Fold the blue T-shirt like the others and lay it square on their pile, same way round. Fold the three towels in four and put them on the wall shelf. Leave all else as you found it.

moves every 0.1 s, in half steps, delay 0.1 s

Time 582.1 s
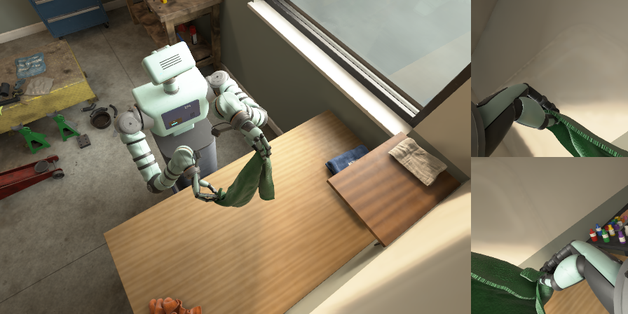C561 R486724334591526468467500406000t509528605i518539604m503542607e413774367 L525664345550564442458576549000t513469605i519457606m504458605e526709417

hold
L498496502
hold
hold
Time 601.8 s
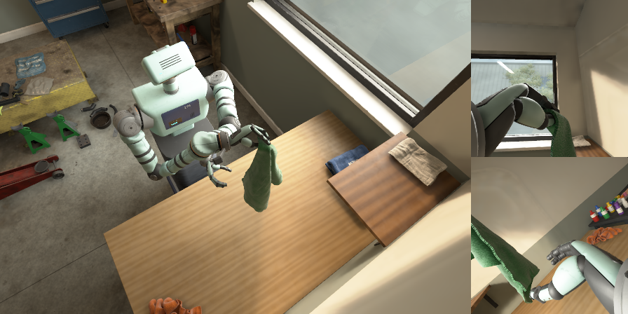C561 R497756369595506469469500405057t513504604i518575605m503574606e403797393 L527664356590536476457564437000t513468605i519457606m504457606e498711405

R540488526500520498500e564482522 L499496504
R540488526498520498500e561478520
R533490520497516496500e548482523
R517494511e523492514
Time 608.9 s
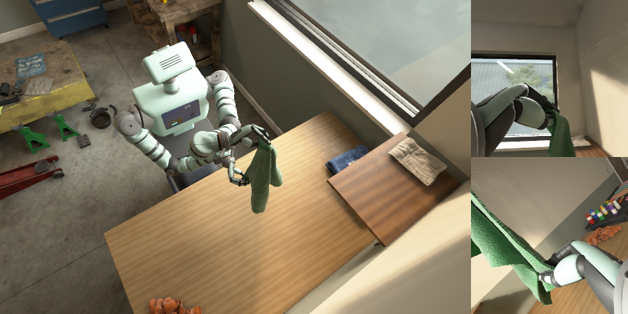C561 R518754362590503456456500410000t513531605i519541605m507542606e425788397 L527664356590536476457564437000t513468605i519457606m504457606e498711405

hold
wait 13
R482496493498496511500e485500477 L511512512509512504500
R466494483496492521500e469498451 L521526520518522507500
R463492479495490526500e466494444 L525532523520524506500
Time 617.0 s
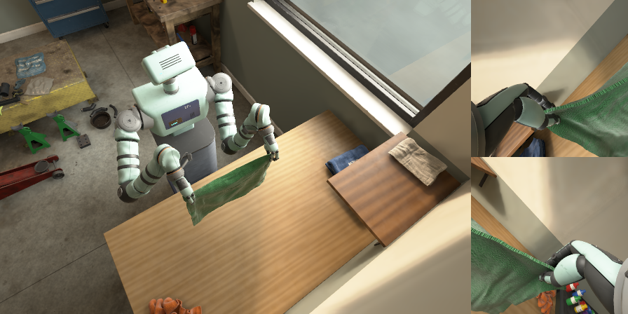C561 R463733333513597478549474417000t513531605i519540605m507542606e394748347 L543733380513597478451526583000t513469605i519458606m504458605e499763415

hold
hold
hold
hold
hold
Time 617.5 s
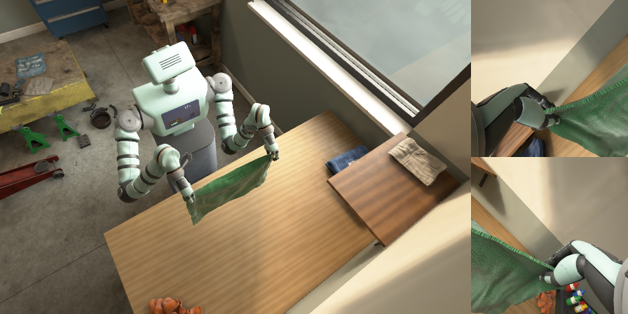C561 R463733333513597478549474417000t513531605i519540605m507542606e394748347 L543733380513597478451526583000t513469605i519458606m504458605e499763415

R492516512e484514501 L495518513
R486538521498498498500e466524503 L488538523498500498500e510554537
R483546524495498497500e458526505 L487546527e523568550
R483546524e458522505 L489548527498500498500e529568559
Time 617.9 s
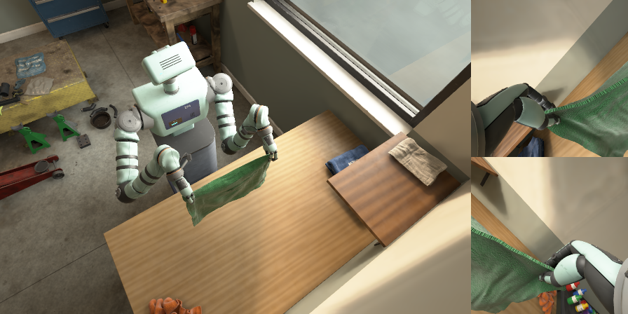C561 R461738335514596477549473417000t513531605i519540605m507542606e391751348 L542738382514596477451527583000t513468605i519458606m504458605e500768418

R484546524498500498500 L489548527496500499500e530566567
R486546523498500498500 L489546525496500499500e536562576
R490544519498500498500 L492544520e543554581
R492542512 L495542515498502500500e547544580
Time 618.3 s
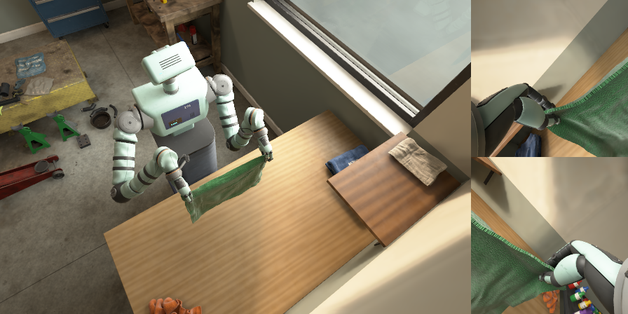C561 R458749339516595474549470418000t513531605i519540605m507542606e383758350 L540749387516595475451530582000t513468605i519458606m504458605e506783432

R497536505 L499538506e548530576
R502532498 L504534497e546518566
R505530493 L505532495e533512552
R507528493 L507530493
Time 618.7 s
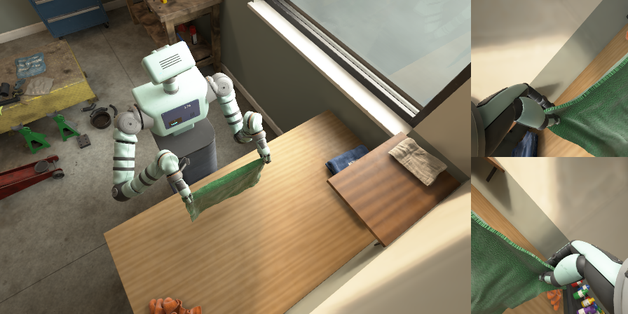C561 R457758340516595474549469418000t513531605i519540605m507542606e380765354 L539758388516595474451531582000t513468605i519458606m504458605e516790448

R509524486e498518511 L511524485
R512520477502500502500e502514510 L514520479502500502500
R515518474e503506504 L515518474
R515518474502500502500 L517518474502500502500
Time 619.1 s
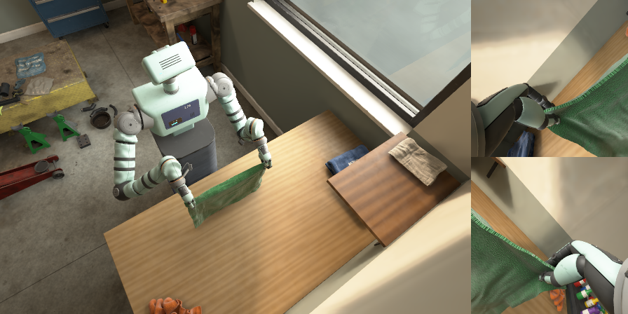C561 R460764336515596475549471418000t513531605i519540605m507542606e379769356 L542764385515596475451529582000t513468605i519458606m504458605e519791454

R515518474 L517518474
R515518474502500502500 L515518474500500502500
R517520472 L517520474502500502500
R518524470 L520522469
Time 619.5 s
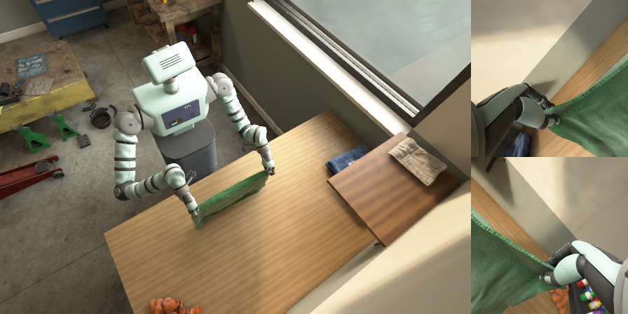C561 R463769330514596477549473417000t513531605i519540605m507542606e380769356 L545769378514596476451527583000t513468605i519458606m504458605e522790454

R520526467502500500500 L520526467
R521526465 L522528467500500502500
R521524465500500500500 L522526467502500502500
R520524467500500502500 L520526467
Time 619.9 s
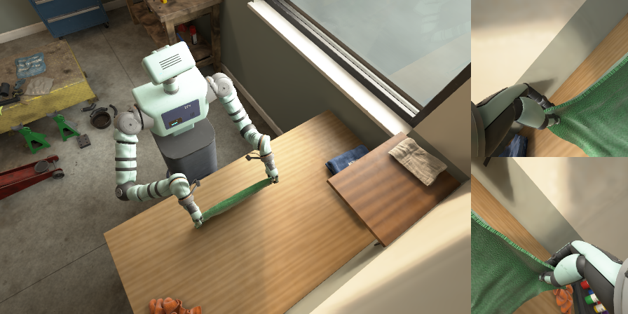C561 R468775322513597478549475417000t513531605i519540605m507542606e382769356 L550776371513597478450525583000t513468605i519458606m504458605e524788454

R520526467502500502500 L520526467500500500500
R519526465 L522526467
R522526467 L522526467500500500500
R522526467 L522526467
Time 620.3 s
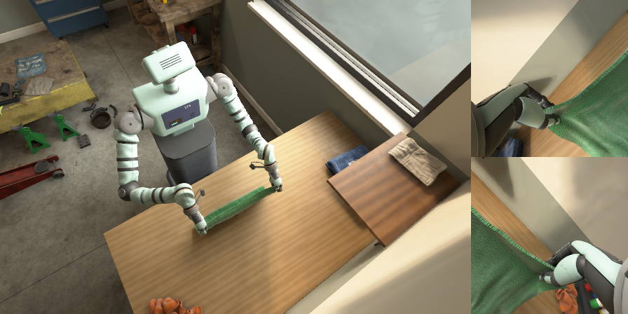C561 R472782314512597479549476416000t513531605i519540605m507542606e386768355 L555782363512597479450524583000t513468605i519458606m504458605e526786452

R519524465 L520526467
R519524465 L520524467
R519524465 L522524467
R520524467 L520524467
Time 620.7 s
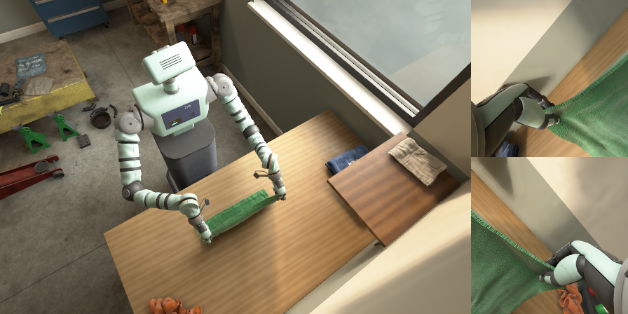C561 R477788306512597479549476416000t513531605i519540605m507542606e390767355 L560789355512597480450524583000t513468605i519458606m504458605e527783448

R519522472 L517524472
R516520476 L513520475
R512516481 L512516479
R509514484 L511514483
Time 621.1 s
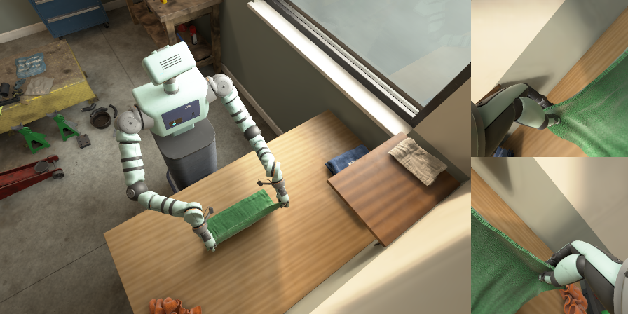C561 R482794299512597479549476416000t513531605i519540605m507542606e396766355 L564795348512597480450524583000t513468605i519458606m504458605e528780445

R504508491 L505508493
hold
hold
hold
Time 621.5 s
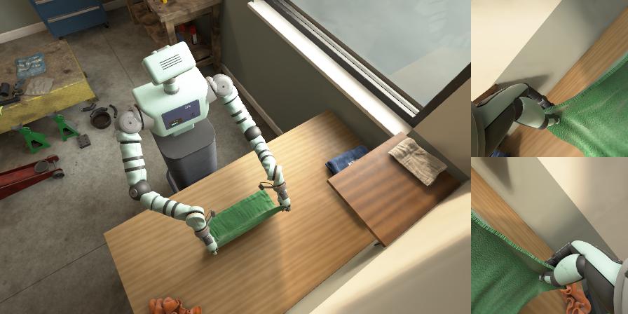C561 R483797296512597479549476416000t513531605i519540605m507542606e398766355 L565797345512597480450524583000t513468605i519458606m504458605e528778443

hold
hold
R498496500 L498496500
R496496499 L498496498
L498496500
